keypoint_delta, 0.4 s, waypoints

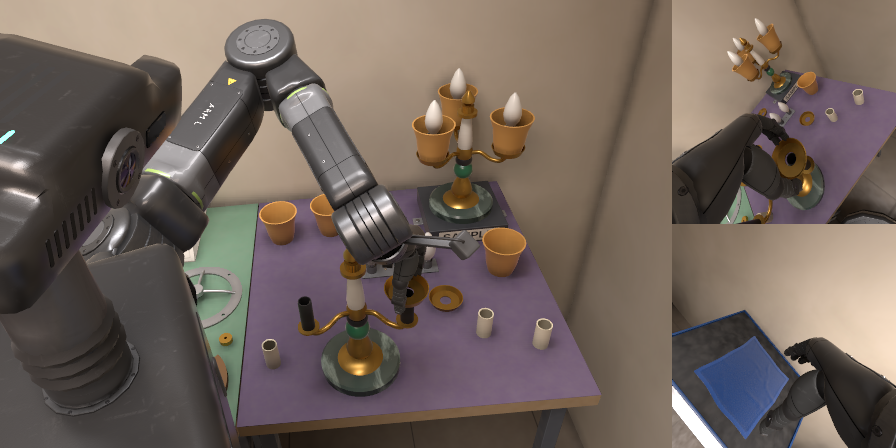R 308 301 -105, 0 100 0, 93 0 37, 96, tips 15 -12 123, 21 106 124, 4 106 125, -13 107 122, -28 104 102. L 56 582 574, 0 100 0, -32 0 -95, 59, tips 15 -8 125, 24 -82 126, 6 -83 125, -10 -43 56, -22 -42 51. Base. Camera 811, -5 62 78, 100 8 0

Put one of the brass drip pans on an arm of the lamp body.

R500500500 L500510500505500514495501486t501491500i499504500m500503500r500500500l501500500 B500500500
